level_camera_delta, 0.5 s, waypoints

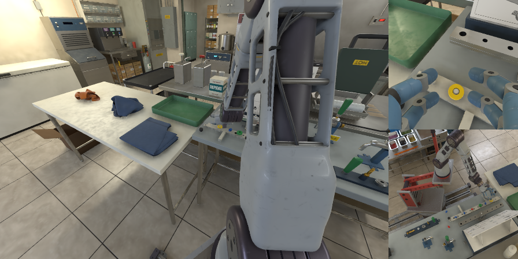R 148 430 663, 3 63 77, 100 0 -3, 40, tips 18 -28 147, 18 28 146, -18 28 147, -18 -28 147. Base. Head -31 37. Camera 1388, 0 60 80, 100 0 0

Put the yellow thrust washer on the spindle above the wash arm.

R506536521500501500500t500500500i500500500m500501500r500499500 B500500500
